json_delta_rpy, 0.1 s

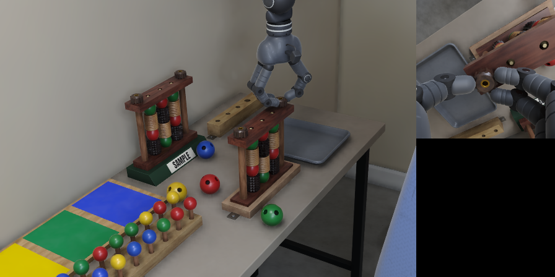R 611 -164 208, 1 0 -100, 43 90 0, 21, tips 0 -25 159, 15 20 160, -15 17 160. Base. Camera -247 945 840, 63 -62 -46, -73 -68 -7

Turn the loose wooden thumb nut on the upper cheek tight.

{"arm": {"position": {"x": -0.4, "y": -0.3, "z": 0.1}, "rotation": {"roll": 0.3, "pitch": -0.4, "yaw": -10.5}, "grip": 0.04}}
